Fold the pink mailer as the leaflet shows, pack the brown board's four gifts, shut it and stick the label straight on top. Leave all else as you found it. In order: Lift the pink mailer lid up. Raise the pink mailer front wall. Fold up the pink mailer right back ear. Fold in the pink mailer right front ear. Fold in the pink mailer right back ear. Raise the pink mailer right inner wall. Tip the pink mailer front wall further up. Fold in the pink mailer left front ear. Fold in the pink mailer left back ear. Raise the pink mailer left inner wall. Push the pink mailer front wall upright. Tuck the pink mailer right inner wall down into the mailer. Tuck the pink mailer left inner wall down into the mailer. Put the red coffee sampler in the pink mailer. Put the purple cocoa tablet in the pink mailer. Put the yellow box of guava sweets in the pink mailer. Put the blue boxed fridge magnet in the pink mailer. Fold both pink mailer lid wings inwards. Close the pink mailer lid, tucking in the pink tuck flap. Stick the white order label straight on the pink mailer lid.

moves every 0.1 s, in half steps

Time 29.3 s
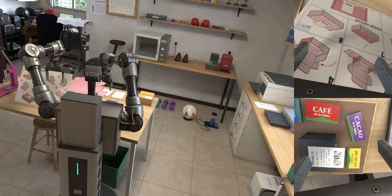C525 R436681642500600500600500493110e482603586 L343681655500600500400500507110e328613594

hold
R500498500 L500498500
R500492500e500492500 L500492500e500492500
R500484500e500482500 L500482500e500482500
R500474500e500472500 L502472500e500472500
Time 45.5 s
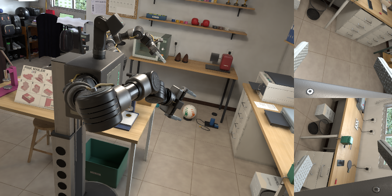C525 R557613465574547547540412525110e475577377 L547616651566558451469461413110e440595677

L498500500 B500500442
B500500447
B500500451
B500500457
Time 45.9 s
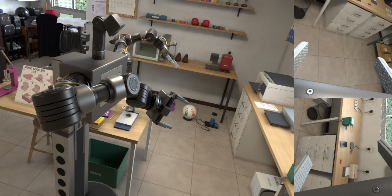C525 R545613447581547535543412519110e451577373 L565616632557558442456462419110e463596675

R500498502 B500500461
L498500502 B500500466
B500500472
B500500478
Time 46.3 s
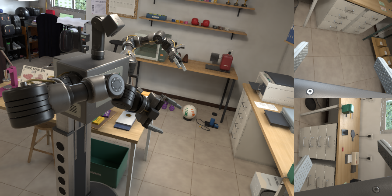C525 R536613436584547526545412514110e435577373 L575616619551558436448462424110e478596671

R500500502 B500500484
R502500502500498500500 L500500502 B500500490
B500500495
hold
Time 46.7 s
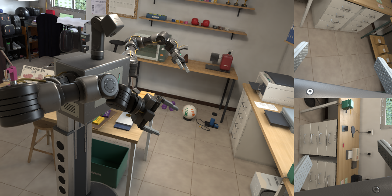C525 R534613433585547524545412513110e430577373 L578616614549557434445462426110e483595670

B500500498
L498498500 B500500497
B500500495
B500500494
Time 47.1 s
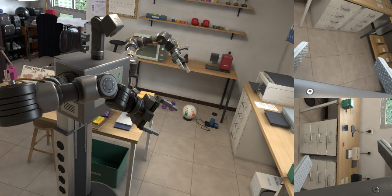C525 R533613433585547523545412513110e429577373 L579616613548557434445461426110e484595669

B500500492
B500500490
B500500489
L500500500 B500500488
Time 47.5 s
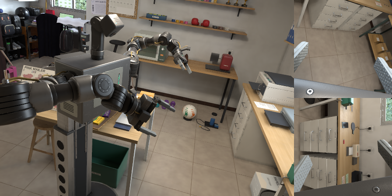C525 R530613430586547521546412511110e424577373 L581616609546557433443461428110e488595668

B500500487
B500500485
B500500485
B500500484
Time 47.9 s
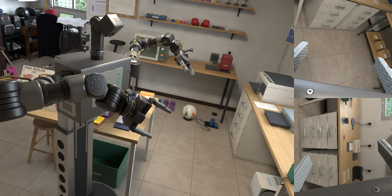C525 R526613426587547518546412509110e418577374 L584616603543557431440461430110e494595666

B500500483
B500500482
B500500483
B500500482
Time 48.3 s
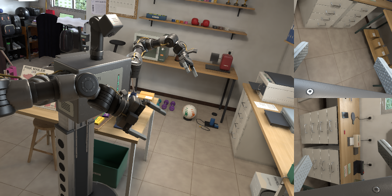C525 R521613422587547513546412507110e410577375 L588616596540557429436462433110e501595663

B500500482
B500500481
B500500482
B500500482
